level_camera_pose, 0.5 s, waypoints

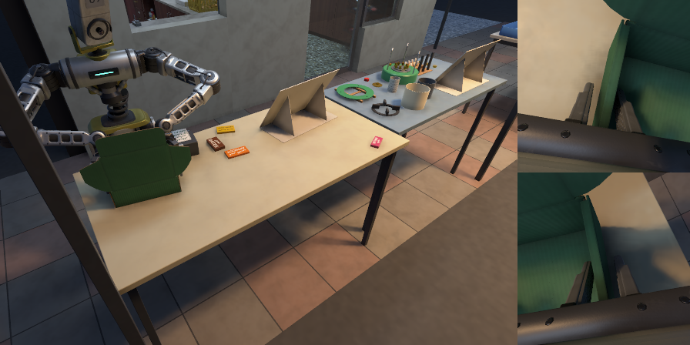R -588 841 949, 17 89 -43, -93 0 -37, 30. L -356 841 1044, 17 89 -42, -93 0 -38, 30. Base. Camera 881, 0 62 78, 100 1 0
R353710487517589457407500463030 L411710511517589458407500462030 B500500500

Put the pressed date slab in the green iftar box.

R352690491516591462408500462030 L410690515515591462408500462070
